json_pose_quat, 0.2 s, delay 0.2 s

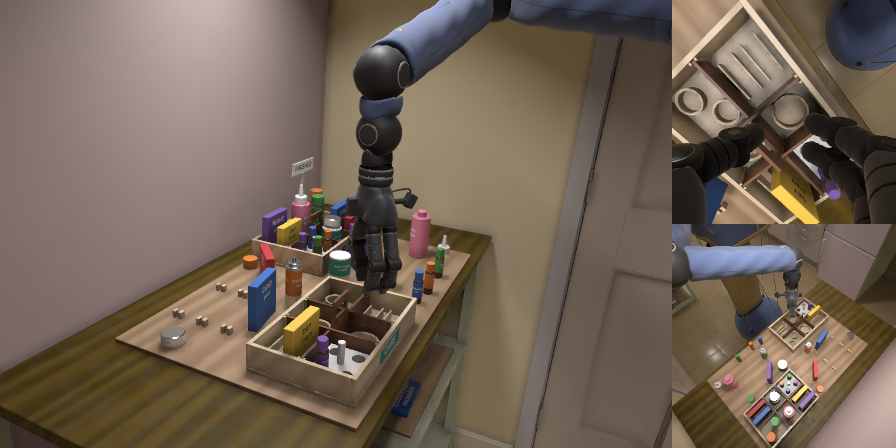R 635 -138 155, -2 3 -100, -72 69 3, 36, tips 0 -30 176, 15 28 178, -15 29 178. Base. Camera 331 689 568, 39 -86 -34, -90 -43 5
{"arm": {"position": [0.635, -0.138, 0.155], "rotation": [0.003, 0.391, -0.920, -0.015], "gripper": 0.036, "thumb": [0.000, -0.030, 0.176], "index": [0.015, 0.028, 0.178], "middle": [-0.015, 0.029, 0.178]}, "base": [0.000, 0.000, 0.000]}

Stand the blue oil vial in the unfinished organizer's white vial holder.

{"arm": {"position": [0.619, -0.239, 0.148], "rotation": [0.002, 0.480, -0.877, -0.007], "thumb": [0.000, -0.029, 0.176]}}
